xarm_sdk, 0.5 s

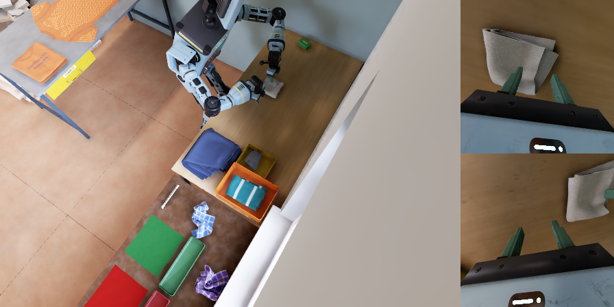R 499 -71 110, 9 20 -97, -6 98 20, 56. L 479 159 67, 8 2 -100, -5 100 1, 58. Base. Camera 958 -1069 1725, -23 31 -92, 84 54 -3
right.set_servo_cartesian([498.7, -70.7, 110.3, 168.4, 5.7, -177.6])
right.set_gripper_position(434)
left.set_servo_cartesian([478.7, 159.4, 67.2, 179.2, 4.7, -176.9])
left.set_gripper_position(444)
base.move(0.0, 0.0, 0.0)

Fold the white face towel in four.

right.set_servo_cartesian([498.8, -55.8, 106.9, 168.7, 5.3, -177.6])
left.set_servo_cartesian([479.4, 168.8, 74.0, 193.3, 4.6, -176.8])
base.move(-0.1, -0.2, 0.0)
